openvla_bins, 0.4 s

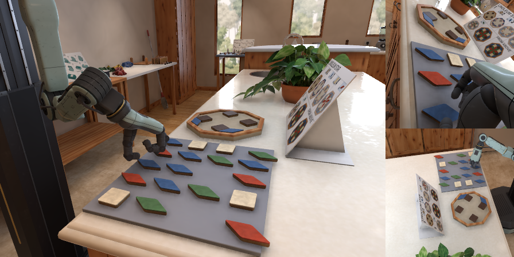R -133 85 748, 3 93 36, 86 -20 47, 25, tips 22 25 129, 22 87 131, 8 52 90, -13 48 80. Base. Camera 1297, -3 -93 -36

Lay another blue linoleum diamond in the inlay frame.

129 143 134 128 128 128 49 128 130 127 128 126 127 128 128 127 128 128 128 128 128 128
